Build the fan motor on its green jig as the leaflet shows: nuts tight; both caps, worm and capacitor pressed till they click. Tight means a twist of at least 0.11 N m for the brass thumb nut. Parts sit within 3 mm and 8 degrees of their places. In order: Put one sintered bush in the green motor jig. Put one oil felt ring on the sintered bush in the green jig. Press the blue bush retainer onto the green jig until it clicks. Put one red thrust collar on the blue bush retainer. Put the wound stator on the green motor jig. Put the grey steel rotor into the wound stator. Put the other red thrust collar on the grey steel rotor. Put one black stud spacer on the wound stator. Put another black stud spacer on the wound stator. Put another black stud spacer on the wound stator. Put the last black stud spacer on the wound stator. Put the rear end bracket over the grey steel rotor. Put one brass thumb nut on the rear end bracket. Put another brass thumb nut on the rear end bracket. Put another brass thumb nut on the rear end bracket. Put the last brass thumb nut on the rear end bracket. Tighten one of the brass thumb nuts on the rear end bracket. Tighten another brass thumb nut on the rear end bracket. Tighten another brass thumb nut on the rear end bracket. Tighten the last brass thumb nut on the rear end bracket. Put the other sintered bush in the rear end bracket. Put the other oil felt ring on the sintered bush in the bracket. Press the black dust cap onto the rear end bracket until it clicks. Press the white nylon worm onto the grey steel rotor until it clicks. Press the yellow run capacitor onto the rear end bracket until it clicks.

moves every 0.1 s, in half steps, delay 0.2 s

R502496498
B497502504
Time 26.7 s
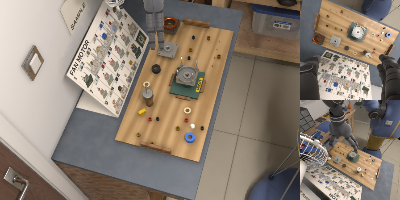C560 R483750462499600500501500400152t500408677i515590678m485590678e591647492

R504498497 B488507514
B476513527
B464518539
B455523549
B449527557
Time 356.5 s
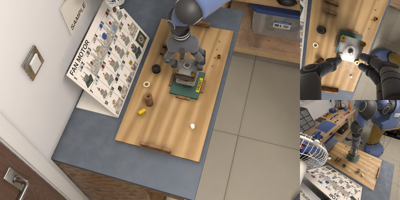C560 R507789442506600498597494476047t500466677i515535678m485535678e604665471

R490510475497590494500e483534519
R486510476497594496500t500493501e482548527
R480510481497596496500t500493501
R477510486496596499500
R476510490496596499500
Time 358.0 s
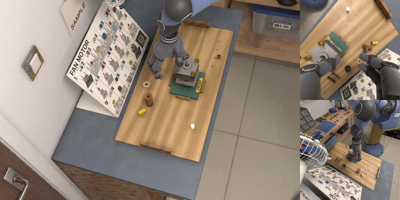C560 R490789442492600499403491477049t500464677i515535678m485535678e597690486

R511510529501604504500
R512510524501590504500
R508510513501554504500t500494502
hold
Rt500494502
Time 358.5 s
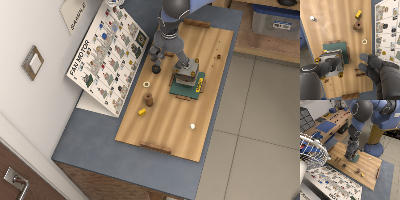C560 R491790449492600504416491553048t500464676i515535678m485535678e597695488

hold
R502506498
R502498498e504492497
R501492494503490504500e508470488
R499492482500454502500e510466488
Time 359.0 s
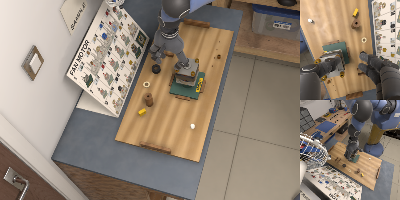C560 R491789449493600504416491554049t500463677i515535678m485535678e597693487

R498492474500422502500t500497501
R499494472500404502500t500503499
R505496469500398502500t500505499
R509496470498396500500
R513494469498396500500
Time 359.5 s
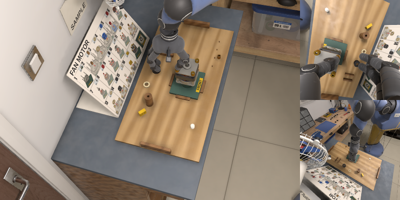C560 R490789443490600499401490489051t500461677i515535678m485535678e599686484

R518496473500396500500
R525496478500396500500
R529496479498396500500e505470483
R532498486498398500500
R533496492500400500500
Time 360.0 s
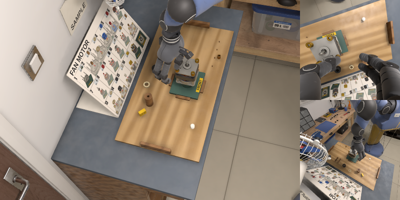C560 R495789436495600492453490412049t500463677i515535678m485535678e601679481

R532496497500404500500
R529496501500410500500
R528498507500416500500e496476478
R526496510500414500500e495480481
R525496514500410500500e495472470
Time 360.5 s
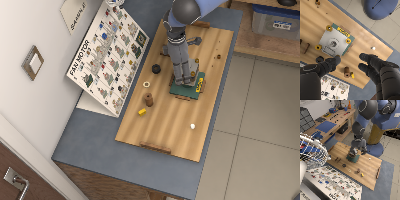C560 R502789436502600491536491407049t500463677i515535678m485535678e603669475

R523496518500406500500
R520496521500404500500
R516496524500404500500
R513498526500404500500
R505498530500402500500
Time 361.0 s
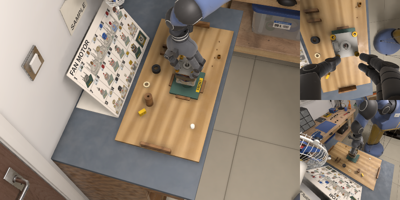C560 R508789442509600497597491476049t500463677i515535678m485535678e603658465

R501496530502400500500
R495496527502398502500
R490494526500398502500
R484496525500396500500e483472446
R479496520500396500500e479476447
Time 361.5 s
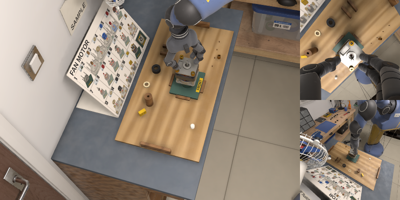C560 R506789449508600505583491555049t500463677i515535678m485535678e601648450

R476496514500396502500e481482450
R475496510498398502500e485486458
R474496504498400502500e485494470
R473496498500400502500e486502488
R473496495500400502500e488508502
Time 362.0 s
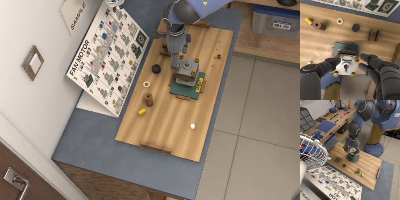C560 R499789453500600509503491600049t500463677i515535678m485535678e598642437

R483496493500430502500e491508506
R495496497
hold
R504496499500500500500
hold
